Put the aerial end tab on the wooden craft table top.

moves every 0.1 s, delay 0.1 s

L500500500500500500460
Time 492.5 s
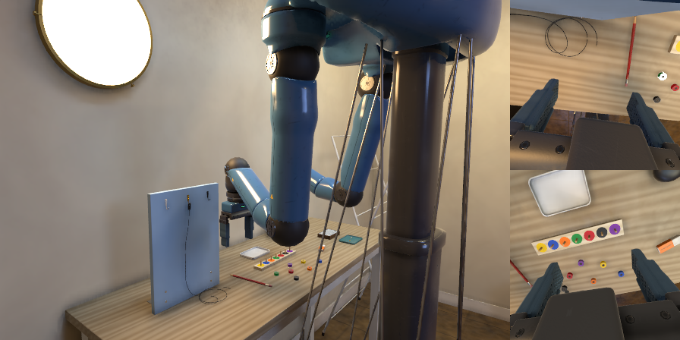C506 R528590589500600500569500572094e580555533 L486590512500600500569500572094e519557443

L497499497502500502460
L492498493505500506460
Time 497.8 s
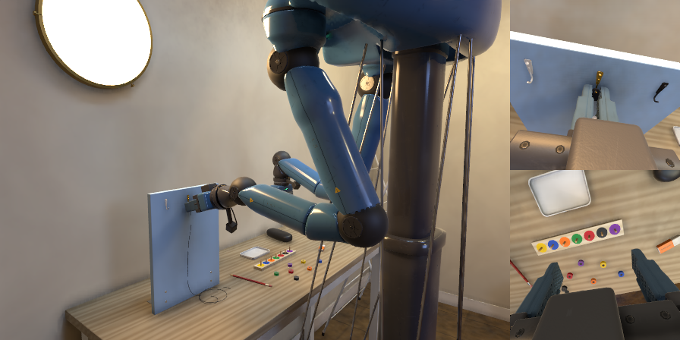C506 R528590589500600500569500572094e580555534 L451559501430538560565500576010e551547413

L504494497492500490500
L504494496492500490500
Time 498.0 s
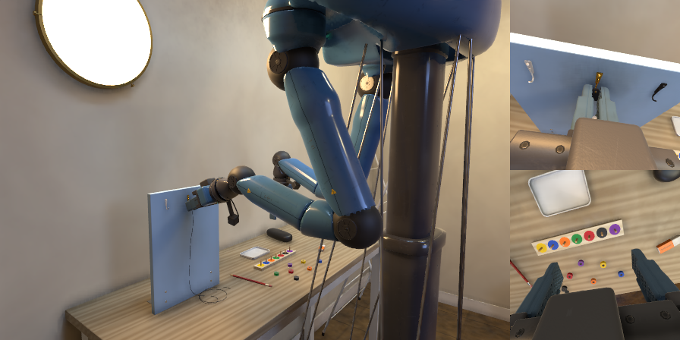C506 R528590589500600500569500572094e580555534 L452558500433547558565500576010e549549415

L504495496492500490500
L507501493492500490500
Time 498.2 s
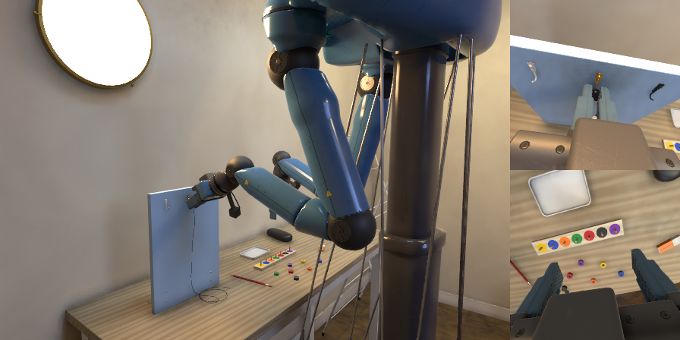C506 R528590589500600500569500572094e580555534 L453557499437555555565499576010e546551417

L509507490493500491500
L509513486492500491500
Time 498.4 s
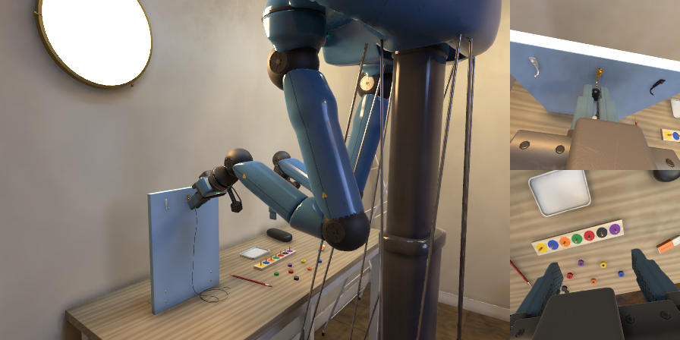C506 R528590589500600500569500572094e580555534 L454558497441562551565499576010e546551418

L509520482491499489500
L509527479490499487500
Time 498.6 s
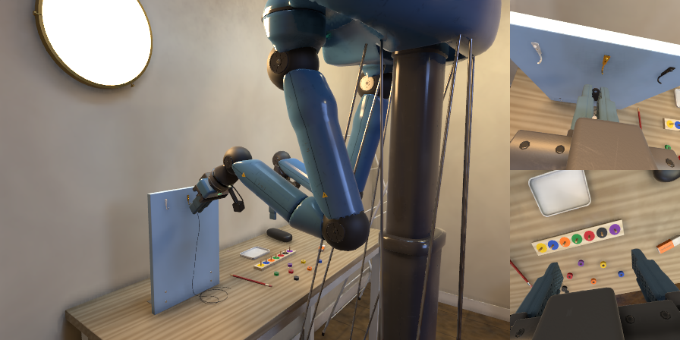C506 R528590589500600500569500572094e580555534 L456563493446570546565499576010e546551420

L508534476489500487500
L506539475488500487500
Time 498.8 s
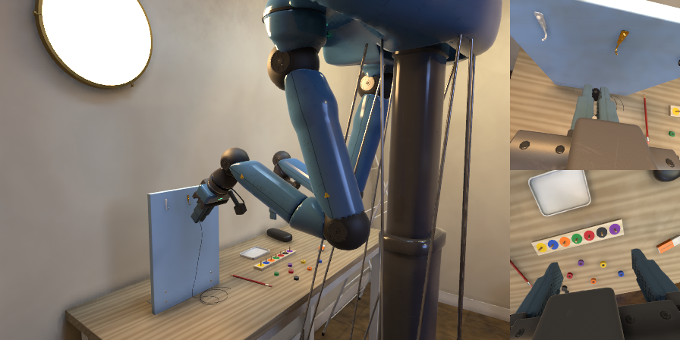C506 R528590589500600500569500572094e580555534 L458570488454579540565499576010e547551422

L504542476488500486500
L503543476489500486500
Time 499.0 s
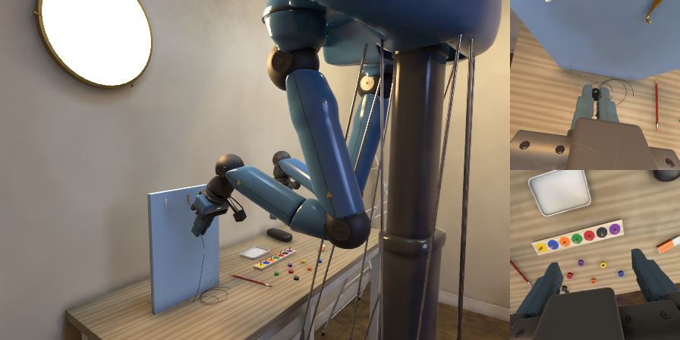C506 R528590589500600500569500572094e580555534 L459579482462587533565499576010e547552424

L502545476489499487500
L501546477489499488500
